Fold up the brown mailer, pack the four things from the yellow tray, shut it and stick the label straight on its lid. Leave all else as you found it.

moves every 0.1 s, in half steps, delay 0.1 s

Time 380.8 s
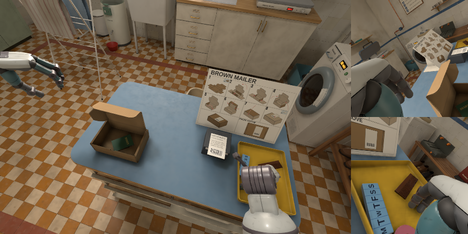C552 R595676304501600501594498534097t521498653i530615655m506617654e573654182 L393603358529595510416530455057t521480653i530404655m506403655e305599252

Rt500497499i500504499m500503500
R502506501
Rt501496499
Rt501497500i500501500
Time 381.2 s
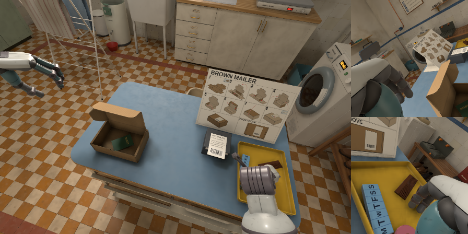C552 R595676304503600502594497534098t521499653i530617654m506617654e573654182 L394603358529595510416530455057t521480653i530404655m506403655e305599252

hold
R500500500500500500500t501498500
hold
hold
Rt500501500
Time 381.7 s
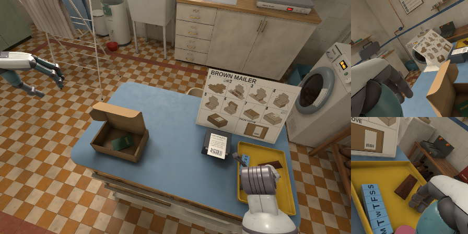C552 R595676304502600502594497534101t522496653i530618654m506618654e573654182 L394603358529595510416530455057t521480653i530404655m506403655e305599252

hold
hold
R498502499499500497500
R497504501500498496500
hold
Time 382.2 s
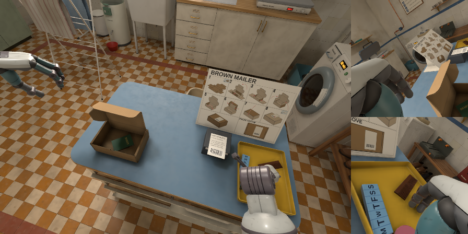C552 R595676304504600501594496534100t522497653i530618654m506618654e573654182 L394603358529595510416530455057t521480653i530404655m506403655e305599252

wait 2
Ri500494501m500494500
Ri501494501m499494500
Ri503496501m498497501
Ri502494501m499494500
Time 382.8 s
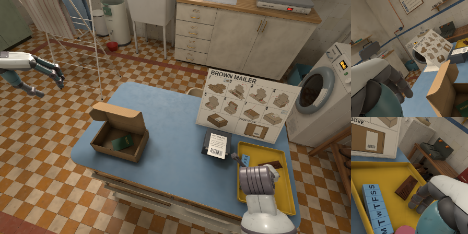C552 R595676304504600501594496535096t522498653i530613655m505613654e573654182 L394603358529595510416530455057t521480653i530404655m506403655e305599252

Ri502494501m500494500
Ri501494500m500494499
Ri500494500m500494499
Ri500494500m500494499
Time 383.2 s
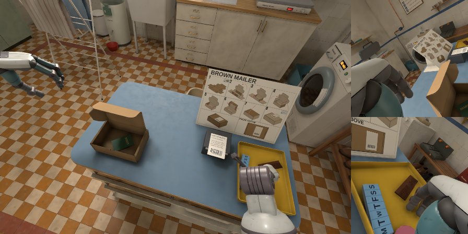C552 R595676304504600501594496535089t522498653i533607656m504607654e573654182 L394603358529595510416530455057t521480653i530404655m506403655e305599252

Ri500494500m500494499
Ri500494500m500494499
Ri499494500m500494499
Ri499494500m500494499
